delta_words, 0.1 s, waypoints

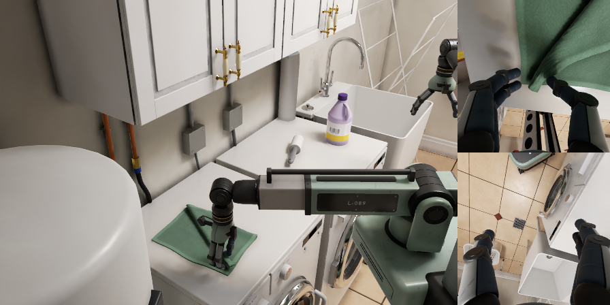R 769 645 1400, 0 100 0, -97 0 24, 126, tips 0 -75 146, 12 74 147, -12 74 147. L -25 890 900, 1 100 0, 51 0 86, 41, tips 0 30 145, 12 -29 146, -12 -28 146. Camera 931, -1 50 87, 100 1 0

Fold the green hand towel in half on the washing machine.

R right 1 down 1 L up 30 away 20 cw 5 close 1t500500500i500500500m500500500
